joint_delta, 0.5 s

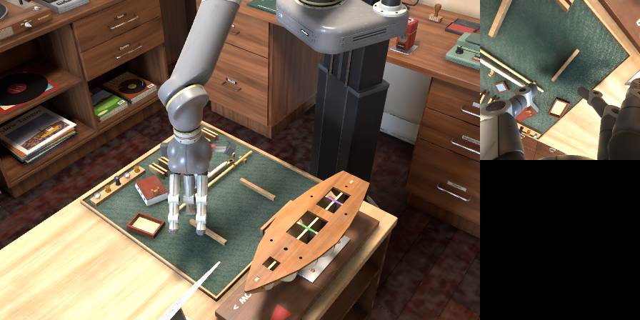R joints -33 56 -6 85 -2 46 -49, 593 308 949, 0 2 -100, 52 86 1, 76, tips 0 -56 176, 30 125 157, 0 44 178, -30 125 157. Torso joints 927. Base. Camera 888 1158 1806, -34 -69 -64, -89 46 -2

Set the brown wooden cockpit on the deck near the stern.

R555636455307533565603480t500510499i500499501m500492499r500498502 B500500500
